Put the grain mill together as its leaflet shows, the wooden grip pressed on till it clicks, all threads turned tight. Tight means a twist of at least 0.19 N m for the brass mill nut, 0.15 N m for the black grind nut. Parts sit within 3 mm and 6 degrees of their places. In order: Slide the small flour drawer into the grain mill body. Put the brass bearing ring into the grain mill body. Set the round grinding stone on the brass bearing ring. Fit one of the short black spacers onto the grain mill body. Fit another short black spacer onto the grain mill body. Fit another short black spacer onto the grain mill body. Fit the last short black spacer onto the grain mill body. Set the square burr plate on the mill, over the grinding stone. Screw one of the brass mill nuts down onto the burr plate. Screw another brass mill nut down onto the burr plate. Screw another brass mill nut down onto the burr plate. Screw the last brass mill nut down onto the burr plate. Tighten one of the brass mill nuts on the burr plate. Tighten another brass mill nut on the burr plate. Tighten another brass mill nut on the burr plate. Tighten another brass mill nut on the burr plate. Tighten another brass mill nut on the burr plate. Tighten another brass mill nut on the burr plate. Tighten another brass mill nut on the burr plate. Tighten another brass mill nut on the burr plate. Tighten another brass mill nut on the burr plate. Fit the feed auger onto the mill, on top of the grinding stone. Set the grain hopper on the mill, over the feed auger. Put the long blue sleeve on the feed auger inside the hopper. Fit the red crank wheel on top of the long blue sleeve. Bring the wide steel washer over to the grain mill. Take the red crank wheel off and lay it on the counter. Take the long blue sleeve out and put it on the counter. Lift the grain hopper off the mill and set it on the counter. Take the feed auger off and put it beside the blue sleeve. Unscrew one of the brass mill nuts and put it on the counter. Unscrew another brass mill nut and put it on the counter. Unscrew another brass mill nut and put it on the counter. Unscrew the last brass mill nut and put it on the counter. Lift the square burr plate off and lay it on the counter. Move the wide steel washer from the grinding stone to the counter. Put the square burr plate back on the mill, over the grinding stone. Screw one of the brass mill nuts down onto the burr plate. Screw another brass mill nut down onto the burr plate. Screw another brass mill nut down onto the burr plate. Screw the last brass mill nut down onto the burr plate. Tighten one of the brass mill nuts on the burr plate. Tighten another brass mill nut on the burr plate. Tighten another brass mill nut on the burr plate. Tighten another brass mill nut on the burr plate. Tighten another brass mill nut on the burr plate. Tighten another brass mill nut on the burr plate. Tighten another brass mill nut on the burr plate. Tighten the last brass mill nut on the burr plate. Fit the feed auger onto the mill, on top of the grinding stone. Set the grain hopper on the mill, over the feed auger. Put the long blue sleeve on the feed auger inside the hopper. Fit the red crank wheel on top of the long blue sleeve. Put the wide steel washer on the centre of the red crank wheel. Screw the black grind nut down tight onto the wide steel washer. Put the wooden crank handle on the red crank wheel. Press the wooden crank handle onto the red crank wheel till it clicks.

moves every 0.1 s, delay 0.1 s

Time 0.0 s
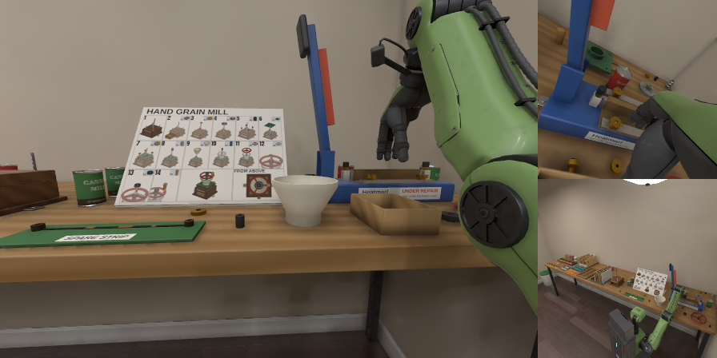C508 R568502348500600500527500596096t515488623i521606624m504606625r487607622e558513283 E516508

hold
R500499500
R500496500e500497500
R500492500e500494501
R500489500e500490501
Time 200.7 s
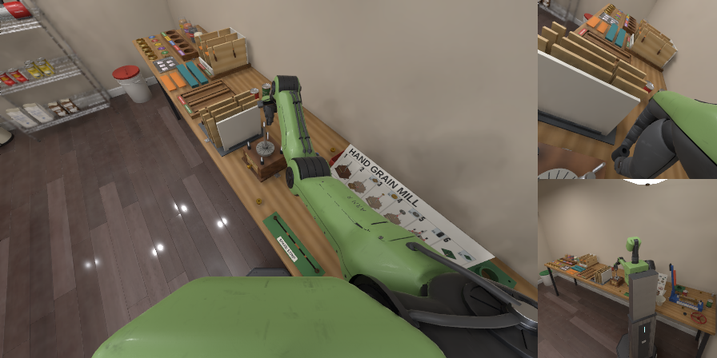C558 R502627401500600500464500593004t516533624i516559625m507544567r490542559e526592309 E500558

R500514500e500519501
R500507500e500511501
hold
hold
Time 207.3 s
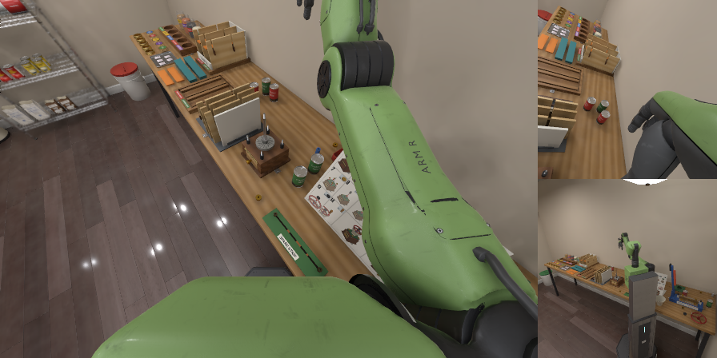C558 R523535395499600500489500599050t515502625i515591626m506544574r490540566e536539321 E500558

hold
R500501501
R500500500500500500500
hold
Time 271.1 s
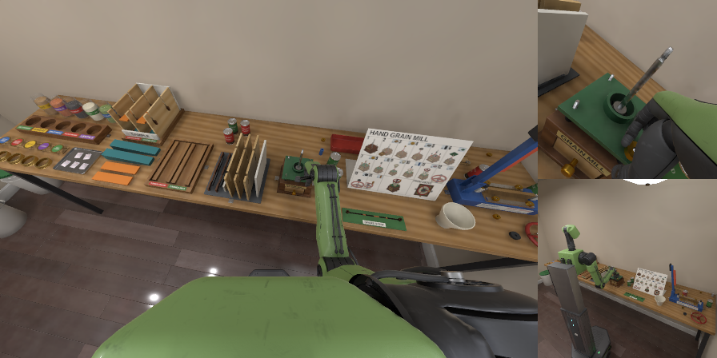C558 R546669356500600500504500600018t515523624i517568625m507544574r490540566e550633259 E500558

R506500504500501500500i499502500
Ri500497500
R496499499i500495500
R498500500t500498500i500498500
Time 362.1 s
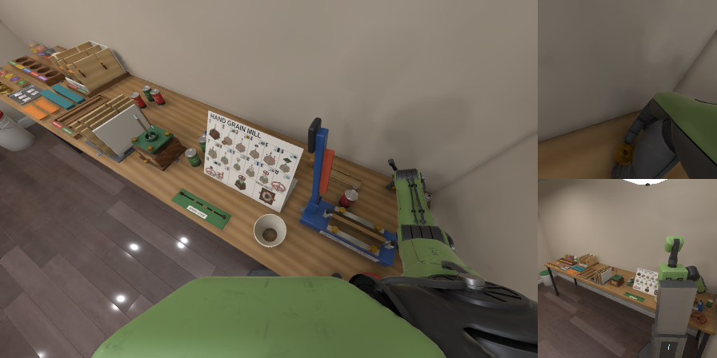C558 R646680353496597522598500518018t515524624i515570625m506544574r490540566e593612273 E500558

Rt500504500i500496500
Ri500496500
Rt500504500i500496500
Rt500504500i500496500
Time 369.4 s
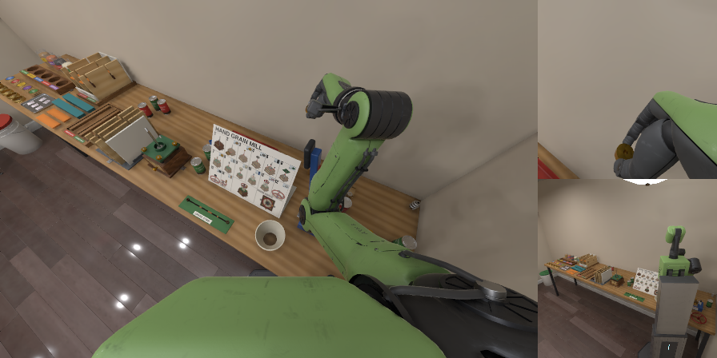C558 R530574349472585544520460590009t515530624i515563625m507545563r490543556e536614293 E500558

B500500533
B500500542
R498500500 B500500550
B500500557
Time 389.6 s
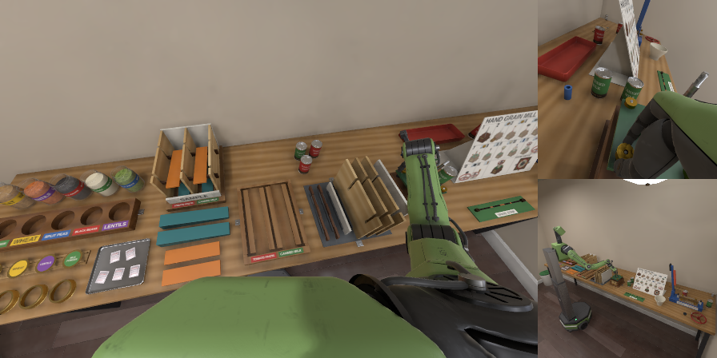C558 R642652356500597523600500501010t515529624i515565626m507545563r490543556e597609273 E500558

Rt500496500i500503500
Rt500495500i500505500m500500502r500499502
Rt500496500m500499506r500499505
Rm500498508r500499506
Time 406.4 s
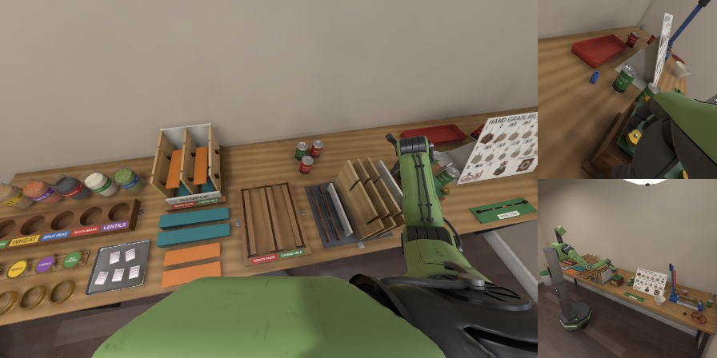C558 R634652354500600502595499530026t515523624i520584627m506543574r490540566e595611271 E500558

R499502498498497500500i491485498
R503502501498498500500i493482498
R507501501498500500500i497481497
R510501500i499483497
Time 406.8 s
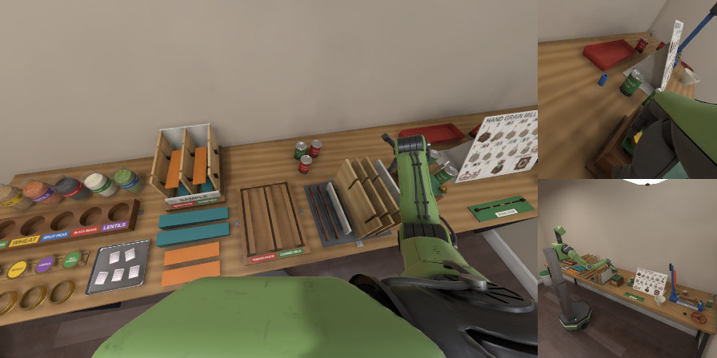C558 R633653358500600501593499537023t515523624i513577626m506543574r490540566e594610275 E500558

R512500497499504500500i499486497
R511500493500506500500i498489498
R510499489500507500500i498494499
R512499489499506500500
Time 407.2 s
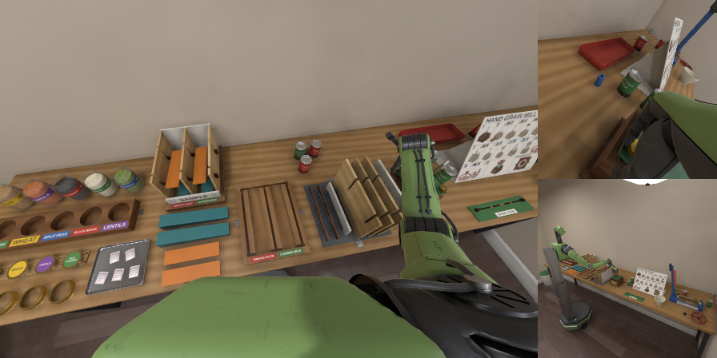C558 R638653358500600501594500533016t515523624i515564624m506543574r490540566e595608276 E500558

R515499491i497500500
R513499490i496504501
R508499490499502499500i495508501
Ri495509501
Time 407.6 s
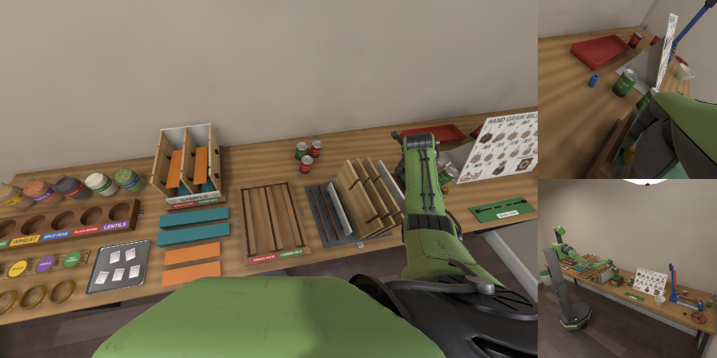C558 R641653357500600501595500530014t515523624i516561624m506543574r490540566e596606277 E500558

Ri496506500
R498500502500500500500i496505500
hold
Rt500501500i497501500
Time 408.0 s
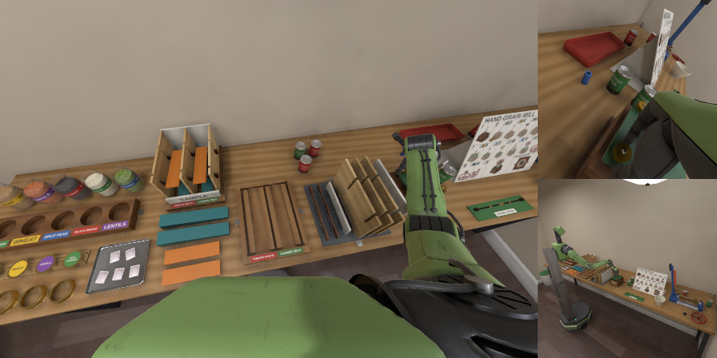C558 R642653356500600500596500529019t515523624i514570625m506543574r490540566e596607278 E500558

hold
R500500500498496499500
R499500503495489498500i498499499
R498499505492485497500i498498499
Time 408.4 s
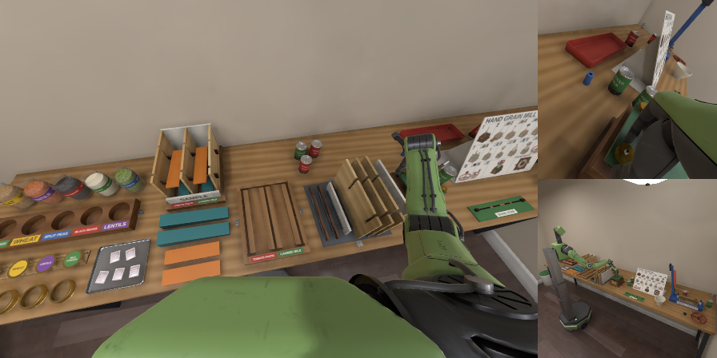C558 R642653357500600499595500531019t515524624i514572626m506543574r490540566e596607278 E500558

R497499504492484496500i499498500
R498499503492484496500i500499500
R499500501492484495500i501499500
R499500501493484495500
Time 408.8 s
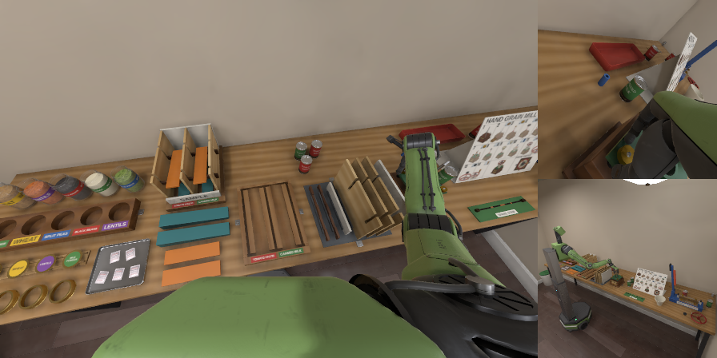C558 R641652357507599488586500552018t515524624i514570625m506543574r490540566e595606279 E500558

R498501501493483494500
R498500501493483494500
R498501500493484494500
R498501500494484493500
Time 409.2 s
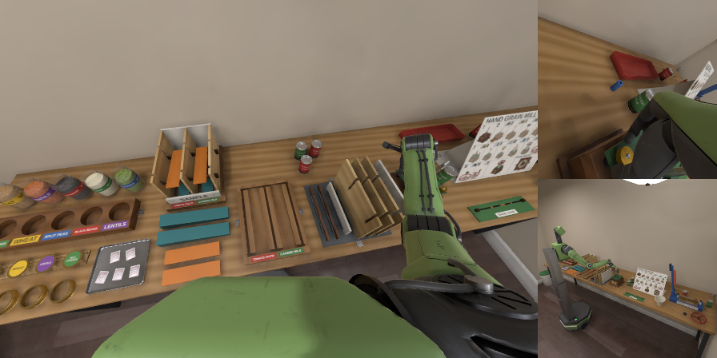C558 R641652357519596481571500571018t515524624i515570625m506543574r490540566e595607278 E500558

R497500500495484493500
R497500500495484492500
R497501500495484492500
R498501500496484492500
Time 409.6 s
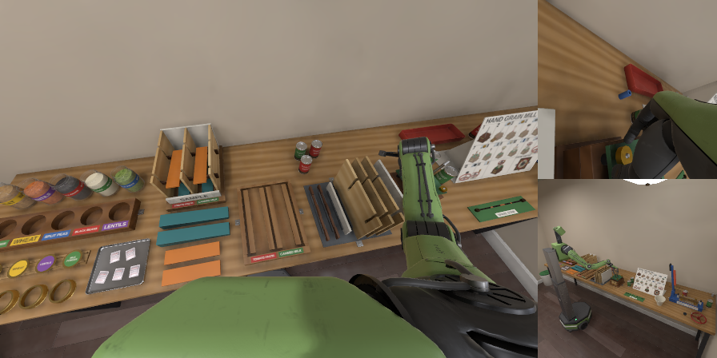C558 R641652357534592479552500585018t515524624i515570625m506543574r490540566e595609275 E500558

R498501500496484491500
R498501500497488493500
hold
R499500500500499499500
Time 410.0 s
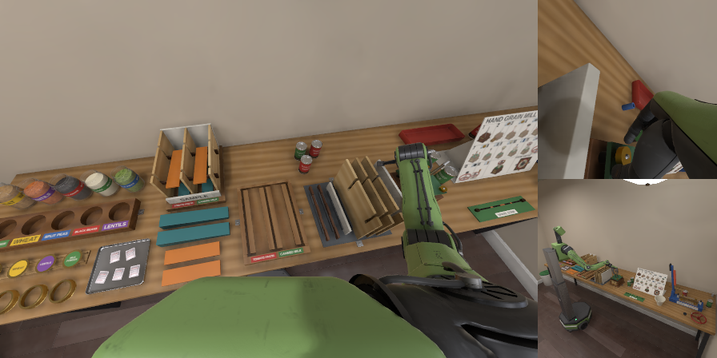C558 R641653357548586483532500595018t515524624i515570625m506543574r490540566e596611270 E500558

hold
hold
Rt500505500i500496500
hold
Ri500496500
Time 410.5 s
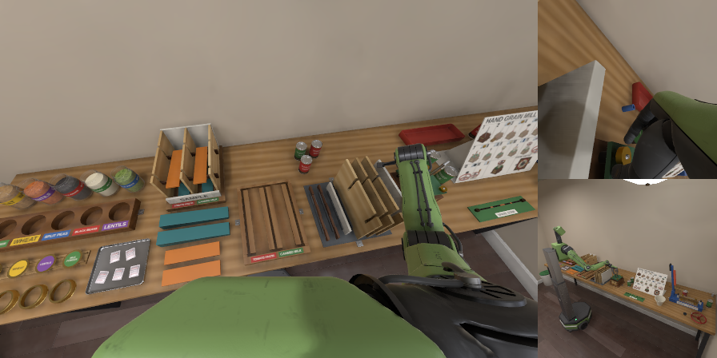C558 R641653357549586484531500595017t515525624i515569625m506543574r490540566e596612270 E500558

Rt500499500i500496500
Ri500496500
Ri500495500
Ri500495500
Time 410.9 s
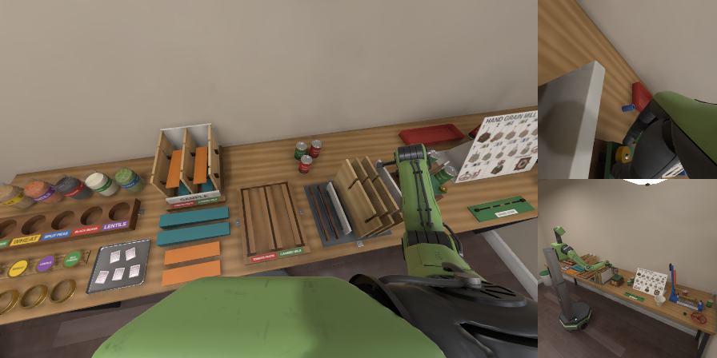C558 R641653357549586484531500595013t515525625i516564625m506543574r490540566e596612270 E500558

Ri500495500
Rt500506499i500495499
Rt501515496i502488495m500500497r500500498
Rt501517496i502485494r500500497
Rt501517496i503485494m500500497
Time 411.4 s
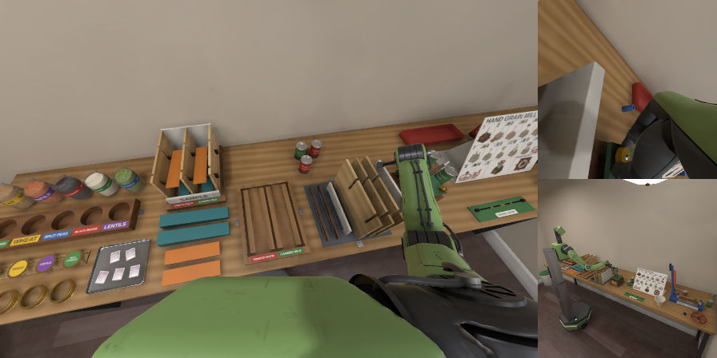C558 R641653357549586484531500595009t516527624i516560625m506544572r490540564e596612270 E500558

R501499499501504502500t501515496m500500497r500500497
R503499498502510505500m500500497r500500497
R504499498503514507500m500500497
R504499498504516508500t500518495i502481493m500500497r500500497
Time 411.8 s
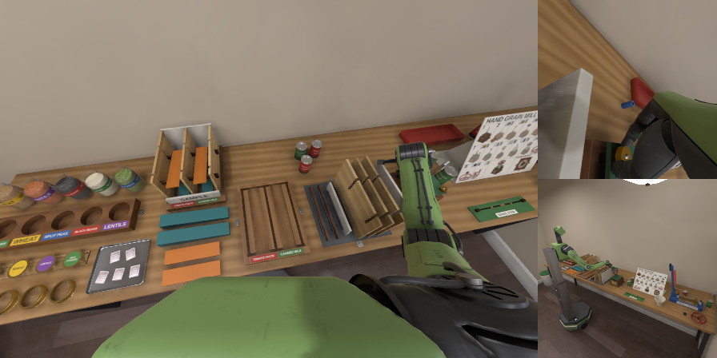C558 R641653357543588482540500592008t516528624i517560625m506544569r490540561e596611271 E500558

R504499498504516508500t501521493i503478491m500500497
R504499497504516507500t502524492i504475490m500500497r500501497
R504499497505516507500t503527490i503473488m500500497
R503500497505516507500t504530488i503471485m500501498
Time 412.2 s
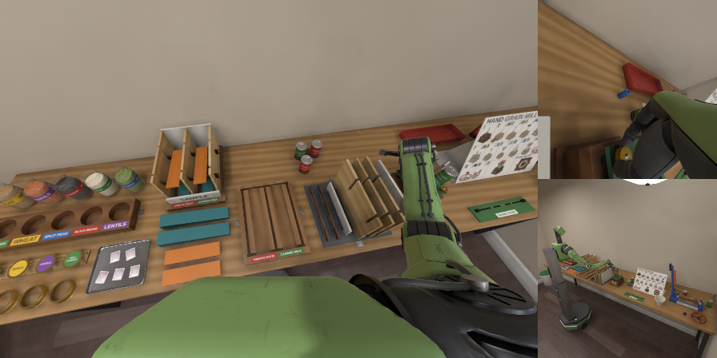C558 R641652357527594480561499579007t514529624i517558625m506544565r490541557e595608275 E500558

R505500495505516506500t505531487i505470484m500501498r500501499
R505500495506516506500
R505499494506517505500t507531487r500501499
R505500494506517505500
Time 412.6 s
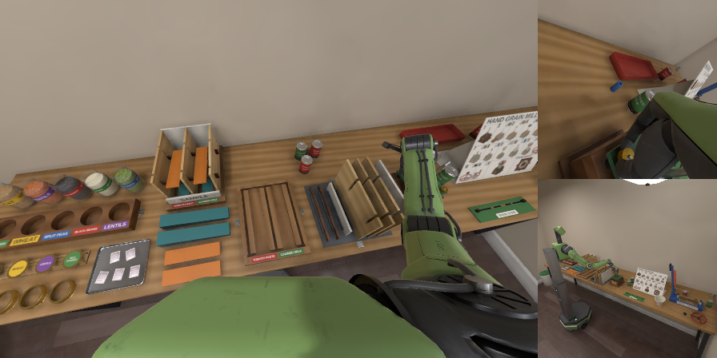C558 R641652358515597484575499566004t515531624i517557625m506545563r490542556e596607277 E500558

R505500492506517505500t499522490i505471484r500501499
R503500490506517505500t496513494i505472485
R502499490506516504500
R501500490506516504500t496513494i505472485
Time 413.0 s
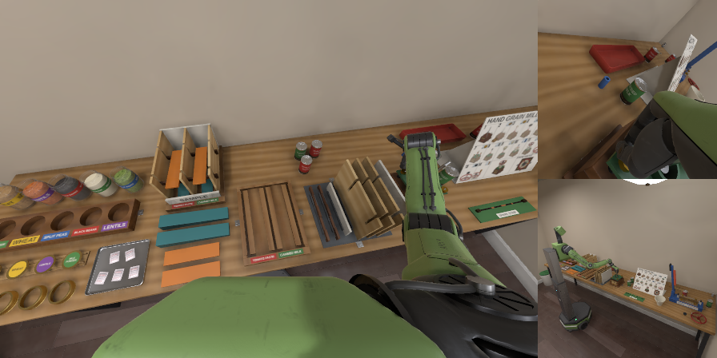C558 R642652357505600492588499547000t523548618i517553624m506545563r490543555e595606277 E500558

R501500489507516503500
R501500489508516503500
R501501489506513502500
Rt496514493
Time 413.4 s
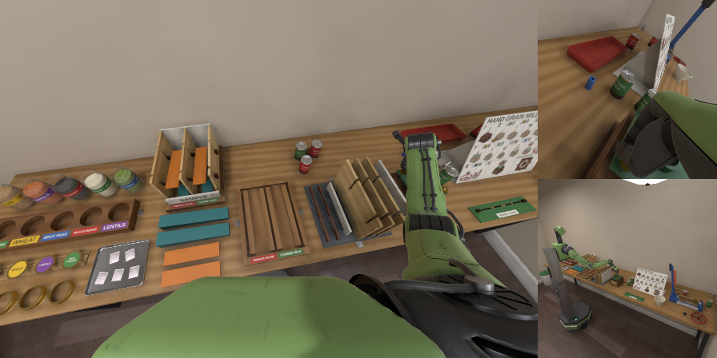C558 R642652357500600503596499527000t523548619i517553624m506545563r490543555e596606277 E500558

R500500490499503500500
hold
R500501490
hold
R499497496500500500500
hold
